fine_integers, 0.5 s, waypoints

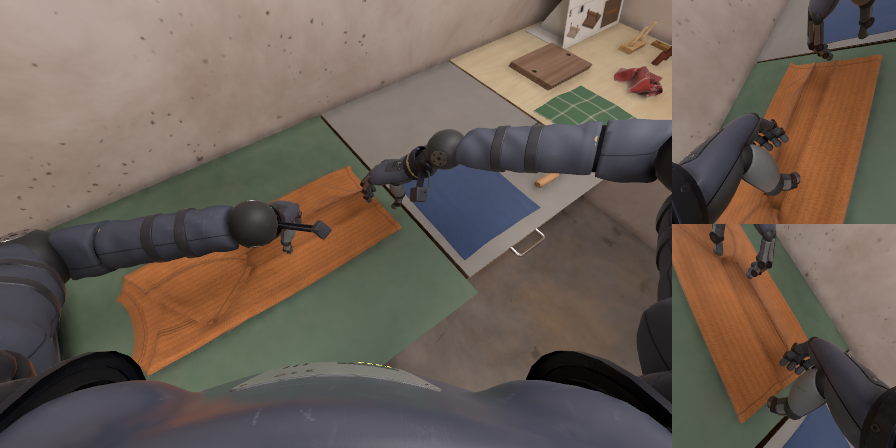R 518 -117 910, -3 -6 -100, 42 91 -7, 50, tips 15 14 125, 21 79 125, 4 80 125, -13 80 122, -27 82 109. L 407 101 923, -10 1 -99, -99 11 10, 49, tips 15 -15 125, 21 -79 126, 4 -79 125, -13 -79 121, -28 -82 109. Base. Head 0 60. Camera 117 0 1492, 50 0 -87, 0 -100 0
51775,-11713,91012,-6714,-30462,1026,5027,1519,1410,12466,2105,7920,12521,413,7955,12508,-1286,7997,12189,-2732,8205,10923,40713,10091,92314,20471,-22870,-1184,4938,1493,-1473,12453,2133,-7889,12578,397,-7932,12526,-1269,-7939,12137,-2786,-8177,10920,0,0,0,-9,10511

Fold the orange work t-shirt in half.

49620,-12976,89582,2696,-31308,489,5044,1531,1384,12466,2101,7966,12522,417,7988,12504,-1283,8017,12191,-2726,8225,10920,56712,4277,91792,14056,-27922,-464,4921,1503,-1449,12453,2130,-7909,12580,401,-7895,12595,-1267,-7958,12140,-2782,-8196,10918,0,0,-1,-5,10509
